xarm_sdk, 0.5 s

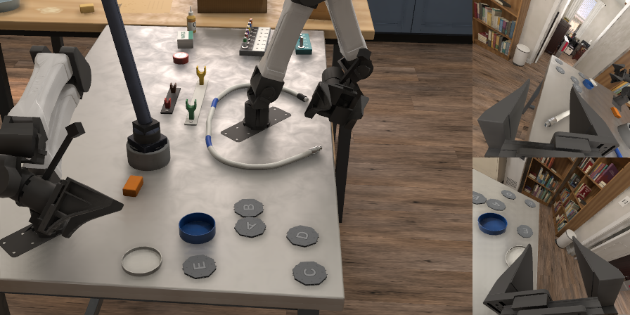R 260 -268 154, 86 41 -29, 49 -55 68, 75. L 299 345 118, 67 -72 -16, -66 -68 32, 75. Camera 1070 -743 838, -61 58 -54, 70 72 -1
right.set_servo_cartesian([260.2, -268.2, 153.8, 113.4, -42.2, 99.1])
right.set_gripper_position(850)
left.set_servo_cartesian([298.8, 344.8, 118.3, 116.5, -69.3, 17.8])
left.set_gripper_position(850)

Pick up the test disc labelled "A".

right.set_servo_cartesian([258.0, -254.0, 162.4, 113.1, -38.6, 105.5])
left.set_servo_cartesian([300.9, 309.6, 114.1, 159.8, -74.0, -38.3])
